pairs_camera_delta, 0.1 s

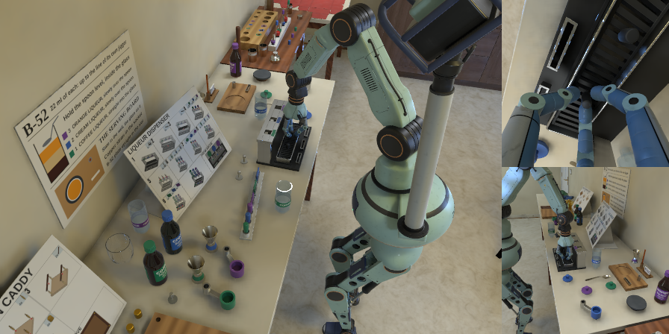R 171 -142 1701, -2 74 67, -95 -22 21, 17, tips 0 -16 146, 14 8 147, -15 9 147. Base. Camera 1094, 0 -73 -68

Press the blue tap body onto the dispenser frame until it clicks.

position x=+0 y=-7 z=-7 grip=+14 thumb thumb_x=+0 thumb_y=-13 thumb_z=+1 index index_x=+11 index_y=+6 index_z=+0 middle middle_x=-11 middle_y=+6 middle_z=+0 | base forward=+0 left=+0 turn_left=+0.0
